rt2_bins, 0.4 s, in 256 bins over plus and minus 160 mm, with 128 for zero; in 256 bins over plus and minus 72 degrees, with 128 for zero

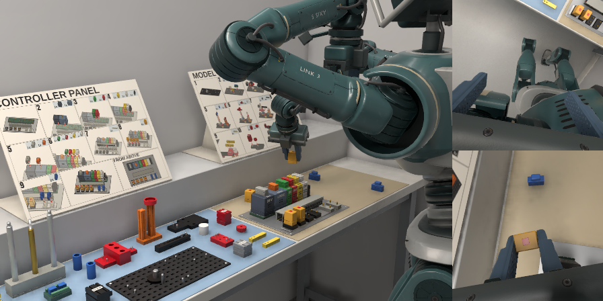R 475 -276 920, 7 -49 -87, -99 -14 -1, 27. L 165 154 1195, 0 0 -100, 0 -100 0, 110. Base. Camera -240 1248 1416, 52 -81 -28, -84 -54 0

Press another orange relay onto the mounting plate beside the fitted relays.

0 79 199 129 128 128 113 255 128 128 128 128 128 128 0 128 128 128
